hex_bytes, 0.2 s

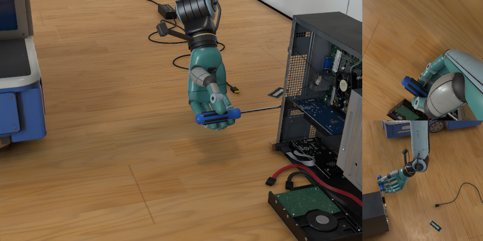R 88 479 919, 35 21 -91, -14 98 17, 18, tips 19 38 148, 26 75 149, 5 73 149, -14 71 144, -33 71 130. Camera 573, 1 47 88, 100 -3 0

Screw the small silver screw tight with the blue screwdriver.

7F480F802800800800F96800800800800800800800800800800800800800800800
